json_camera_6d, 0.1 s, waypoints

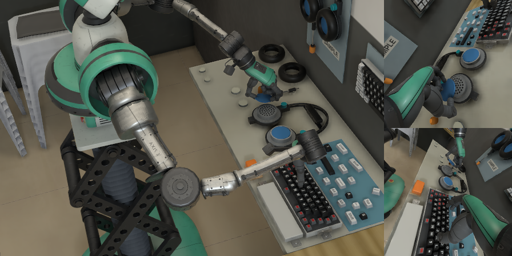R 295 118 1584, 9 74 66, 6 -67 74, 71, tips 15 4 124, 24 90 125, 6 90 125, -10 40 66, -21 39 59. L 231 -89 1862, 8 74 67, -95 -15 28, 27, tips 16 -18 106, 16 -76 108, 6 -44 72, -10 -40 64, -21 -39 58. Base. Camera 1249, -9 -74 -66
{"right": {"position": [0.295, 0.118, 1.584], "rotation": [-0.994, 0.029, 0.105, 0.059, -0.670, 0.740], "gripper": 0.071, "thumb": [0.015, 0.004, 0.124], "index": [0.024, 0.090, 0.125], "middle": [0.006, 0.090, 0.125], "ring": [-0.010, 0.040, 0.066], "little": [-0.021, 0.039, 0.059]}, "left": {"position": [0.231, -0.089, 1.862], "rotation": [-0.309, 0.653, -0.692, -0.948, -0.153, 0.278], "gripper": 0.027, "thumb": [0.016, -0.018, 0.106], "index": [0.016, -0.076, 0.108], "middle": [0.006, -0.044, 0.072], "ring": [-0.010, -0.040, 0.064], "little": [-0.021, -0.039, 0.058]}, "base": [0.000, 0.000, 0.000]}

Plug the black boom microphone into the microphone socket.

{"right": {"position": [0.295, 0.117, 1.584], "rotation": [-0.994, 0.024, 0.110, 0.066, -0.670, 0.739], "gripper": 0.072, "thumb": [0.015, 0.003, 0.124], "index": [0.024, 0.090, 0.125], "middle": [0.006, 0.090, 0.125], "ring": [-0.010, 0.040, 0.066], "little": [-0.021, 0.040, 0.059]}, "left": {"position": [0.242, -0.068, 1.859], "rotation": [-0.307, 0.654, -0.691, -0.948, -0.152, 0.278], "gripper": 0.027, "thumb": [0.016, -0.018, 0.106], "index": [0.016, -0.076, 0.108], "middle": [0.006, -0.044, 0.072], "ring": [-0.010, -0.041, 0.063], "little": [-0.021, -0.039, 0.058]}, "base": [0.000, -0.001, 0.000]}
